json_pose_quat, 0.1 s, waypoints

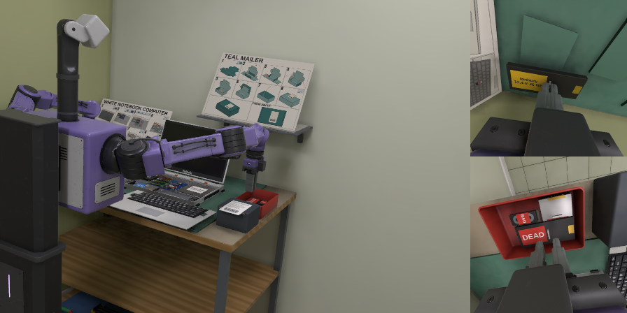R 591 -405 910, 0 1 -100, -100 -1 0, 16. L 597 470 882, -3 26 -97, -99 -11 0, 2. Base. Camera -1002 -1056 1486, 88 40 -26, 44 -89 10
{"right": {"position": [0.591, -0.405, 0.910], "rotation": [0.003, -0.711, 0.703, 0.002], "gripper": 0.016}, "left": {"position": [0.597, 0.470, 0.882], "rotation": [0.087, -0.739, 0.662, 0.096], "gripper": 0.002}, "base": [0.000, 0.000, 0.000]}

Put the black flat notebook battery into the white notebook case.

{"right": {"position": [0.591, -0.405, 0.909], "rotation": [0.005, -0.710, 0.704, -0.002]}, "left": {"position": [0.581, 0.382, 0.885], "rotation": [0.071, -0.807, 0.576, 0.105], "gripper": 0.000}, "base": [0.000, 0.000, 0.001]}
